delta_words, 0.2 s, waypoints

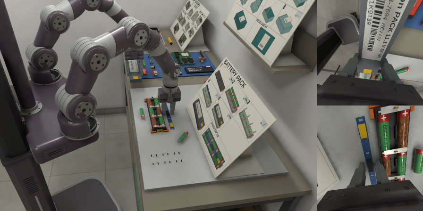R 71 756 938, 0 100 0, -98 0 -17, 28. L -98 694 1170, 6 94 -34, 99 0 17, 59. Base. Camera 781, 2 61 79, 100 -4 0

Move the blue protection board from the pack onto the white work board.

R up 11 tipaway 0 open 1 L right 0 tipaway 0 close 10 B500500500
